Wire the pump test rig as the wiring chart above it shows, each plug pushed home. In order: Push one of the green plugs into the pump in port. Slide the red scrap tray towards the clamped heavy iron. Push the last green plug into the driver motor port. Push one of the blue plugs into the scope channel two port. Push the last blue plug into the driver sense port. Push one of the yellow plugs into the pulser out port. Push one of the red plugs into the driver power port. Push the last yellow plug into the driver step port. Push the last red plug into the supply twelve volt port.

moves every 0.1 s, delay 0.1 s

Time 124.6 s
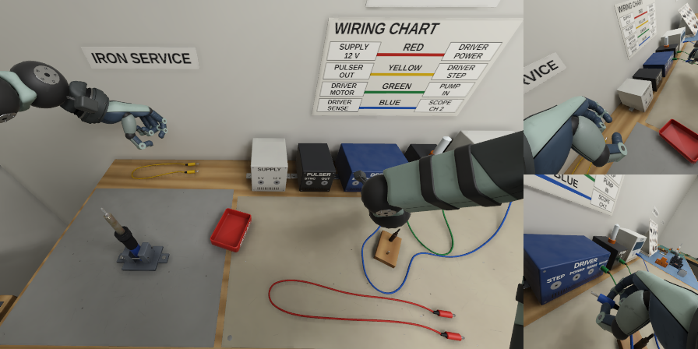C546 R584624345496587550597492522002t516528590i516547592m505538553r491536546e579531286 L442578351539590481456500410011t514477591i514444592m506463562r492466555e410521267 E500545

R537517515501514500500t502507497
R526519516500510500500
R514517514500505500500
R506513511
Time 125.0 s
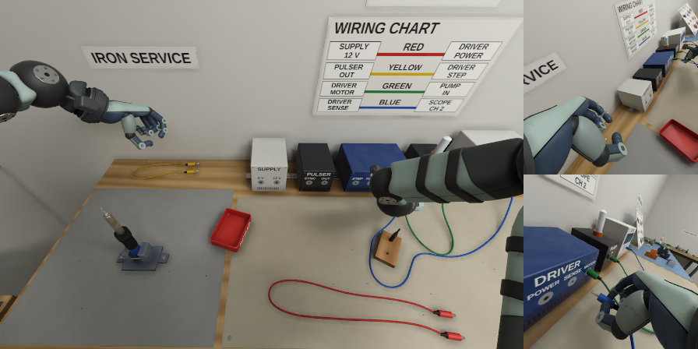C546 R596632352503586550599492507002t517528590i516547592m505538553r491536546e581540291 L442578350539590481456500410011t514477591i514444592m506463562r492466555e410521266 E500545

R501507505
hold
hold
hold
R500499500
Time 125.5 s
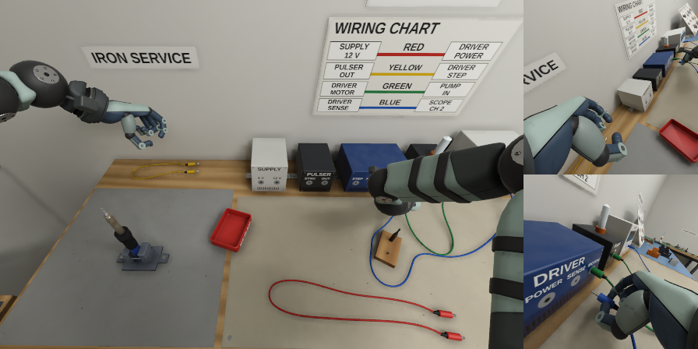C546 R597634354504586550599492507002t517528590i516547592m505538553r491536546e580542292 L442578350539590481456500410011t514477591i514444592m506463562r492466555e410521267 E500545

hold
R500500501
R500500505
R501500509
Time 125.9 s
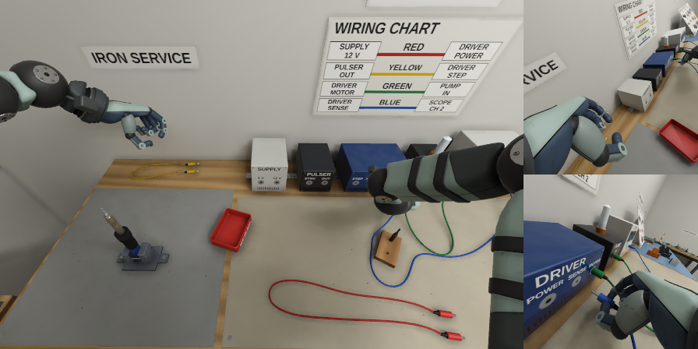C546 R597634355504586550599492507002t517528590i516547592m505538553r491536546e580542293 L442578350539590481456500410011t514477591i514444592m506463562r492466555e410521267 E500545

R501499510
R501500509
R501500509
R501500508
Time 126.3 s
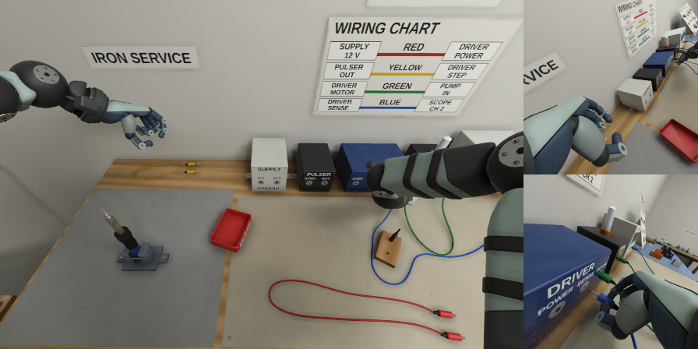C546 R597634359504586550599492507002t517528590i516547592m505538553r491536546e579544294 L442578350539590481456500410011t514477591i514444592m506463562r492466555e410521267 E500545

R500499506
R500499503
R500499502
R500499502
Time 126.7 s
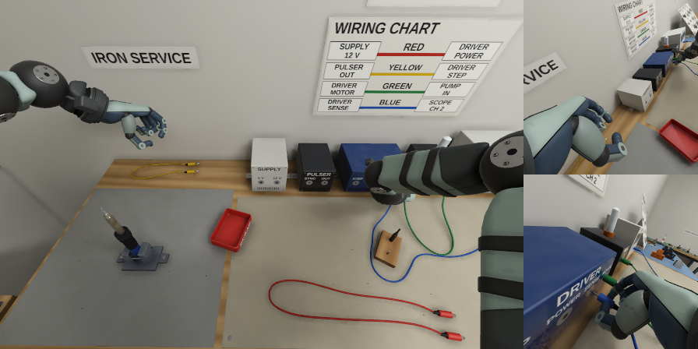C546 R597634362503586550599492507002t517528590i516547592m505538553r491536546e578545295 L442578350539590481456500410011t514477591i514444592m506463562r492466555e410521267 E500545

R500499502
R500499502
R500500501500501499500
hold
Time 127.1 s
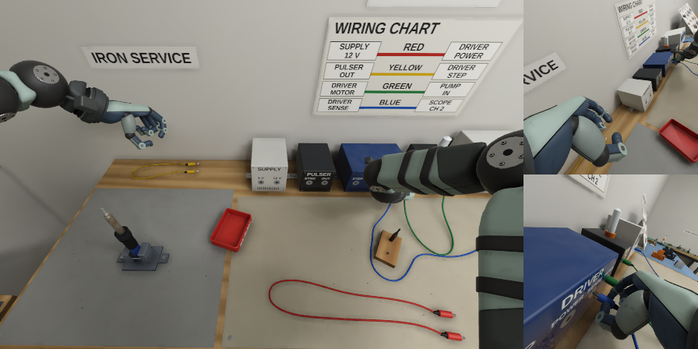C546 R597634363504586550599491507002t517528590i516547592m505538553r491536546e577545295 L442578350539590481456500410011t514477591i514444592m506463562r492466555e410521267 E500545

R501499499500500500500
R501499499
hold
hold
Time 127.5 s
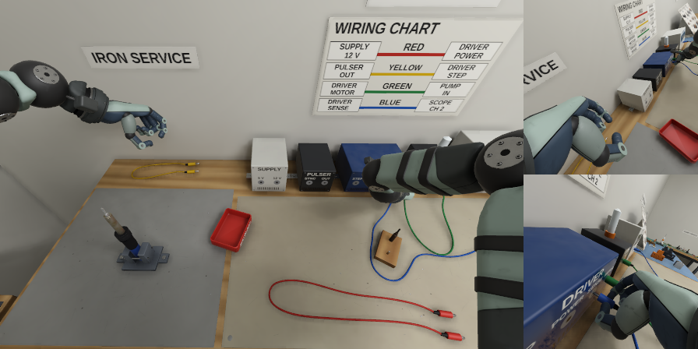C546 R597634363504586550599491507002t517528590i516547591m505538553r491536546e577545295 L442578350539590481456500410011t514477591i514444592m506463562r492466555e410521267 E500545

R499498501498503500500t501511496i502489493r500500501
R498497503495507500500t501513494i503487491
R497497505495509500500t501514494i503486491
R498498507498509500500t502517491i503484489
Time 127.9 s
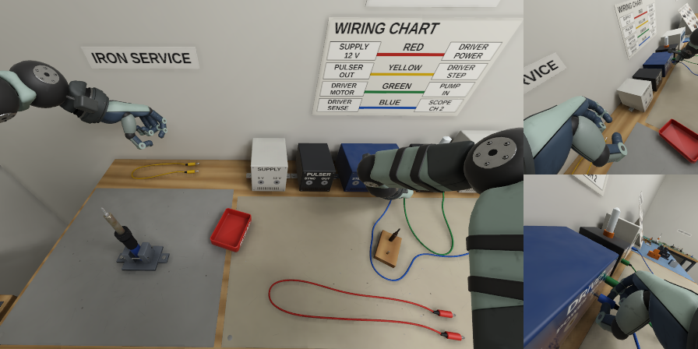C546 R597633364508589545600491499001t516528590i516546591m505538553r491536547e574547298 L442578350539590481456500410011t514477591i514444592m506463562r492466555e410521267 E500545

R498499508500509500500t503520489i504482487
R498499508501509500500t504522486i505480484
R498498510501508500500t505525484i505478481
R499498511501507500500t506527481i506476479
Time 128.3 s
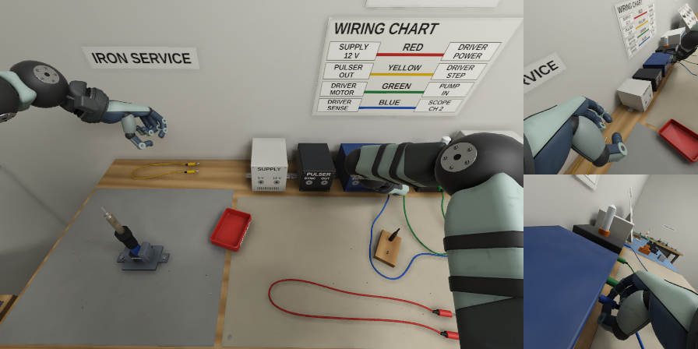C546 R596633366514589543599491487001t513529590i516547591m505538553r491536547e568551301 L442578351539590481456500410011t514477591i514444592m506463562r492466555e410521267 E500545

R498498510501505500500t507527480i507476478r500500499
R498497510t507527479
R499497509i507475478
R499497507
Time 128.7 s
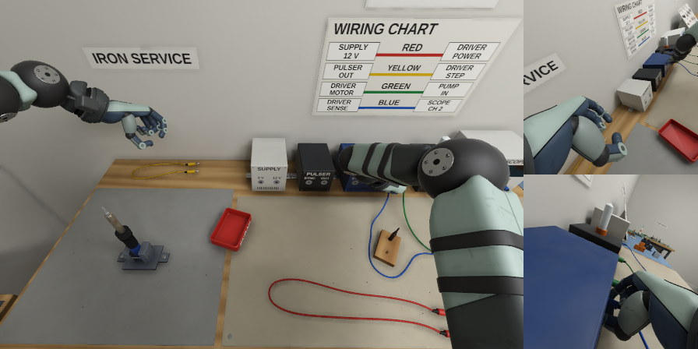C546 R596634368516589543598491482000t509531589i515547591m505538553r491536546e566554303 L442578351539590481456500410011t514477591i514444592m506463562r492466555e410522268 E500545

R499498504501499500500
R499498502501497500500
R499498501
hold
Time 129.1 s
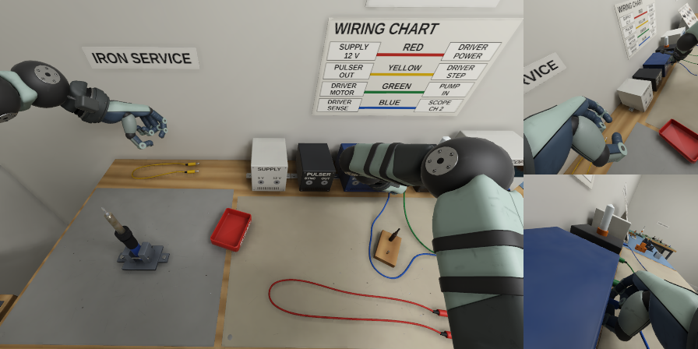C546 R596633367515589544598491484000t510531589i515548591m505538553r491536546e567552302 L442578351539590481456500410011t514477591i514444592m506463562r492466555e410522267 E500545

hold
R499498502t507519487i505480485 L500500500
R499497502t502506497i501493497 L501500502500499500500
R499493499t500499500i500499500 L502501504
R498488496i500501500 L503502505500499500500
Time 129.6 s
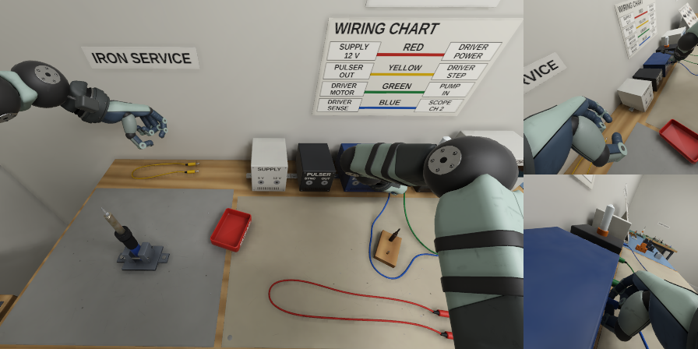C546 R596633367515589544598491484000t509530589i515548592m505538553r491536546e568551301 L443578351540590481457500410011t514477591i514444592m506463562r492466555e410522268 E500545

R498483492500496501500t500499500 L503502505500498500500
R498481488500493501500i500500499 L503502505
R498480487500488501500t502496501i499504500m500499504r500499504 L504502506500498500500
R496482488500483500500t503493501i499507500m500498506r500498505 L506503508500497499500
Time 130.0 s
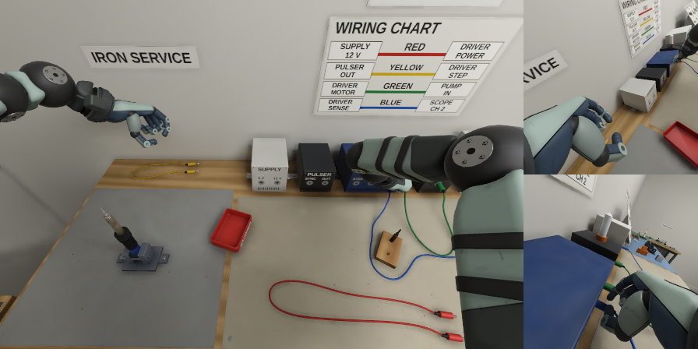C546 R595626363511589545599492491002t510529589i515549592m505538553r491536547e573542295 L444579354540590481459500409011t514477591i514444592m506463562r492466555e412522270 E500545

R495483490499481500500t503494501m500499507r500498506 L506505511500495499500
R493484491499481501500t503496501m500500505r500499505 L506507512500495500500
R492483492499481501500i500502500m500501504 L507508514500494500500
R491483493500481501500r500500502 L507509514500493499500
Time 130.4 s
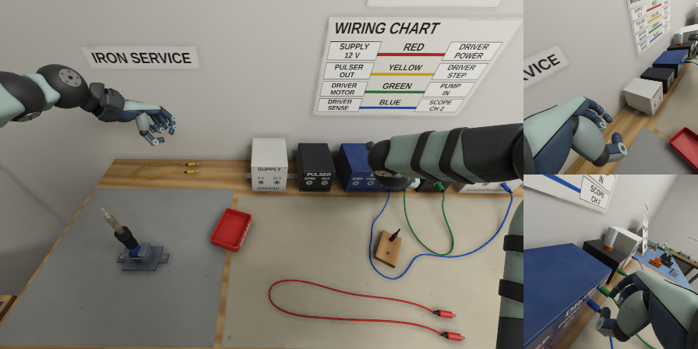C546 R592619360498589546598493519011t513523591i514556592m505536560r491534554e581533286 L446582359542589484464499407011t514477591i514444592m506463562r492466555e414524274 E500545

R490483494500481501500 L506510514501492499500
R490484494499482501500 L506510513501492499500
R489484494499481501500 L506511513500493499500
R489484495499481501500 L506511512500493499500
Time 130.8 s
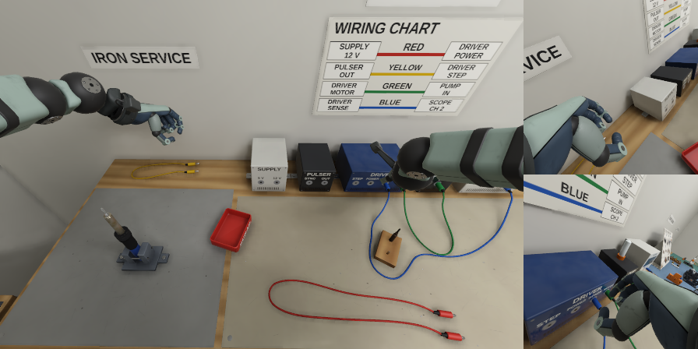C546 R587612358485589543589494545012t514522591i514557592m505537562r491534555e589527275 L449587366545589489475500403011t514477591i514444592m506463562r492466555e416526278 E500545

R489484496500481501500e522499478 L506511512500492500500
R489484495500481501500e521501479 L505510511500492500500
R489485495499481500500e518502481 L505511511500493499500
R488485496499481500500 L505512510500493499500
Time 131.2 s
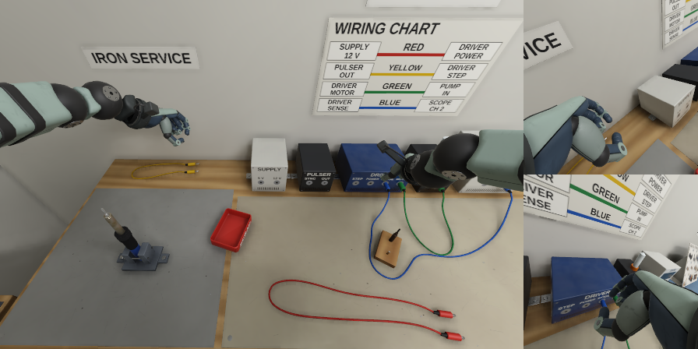C546 R582606356473589536574495567012t514522591i514557592m505537562r491534555e598527265 L451592371546589493486500401011t514477591i514444592m506463562r492466555e419528282 E500545

R488484497499481501500 L505512510500492499500
R488484497499481501500 L504512510501492499500
R488484496499481500500 L505513510501492499500
R488485496499481500500 L505514510500493499500
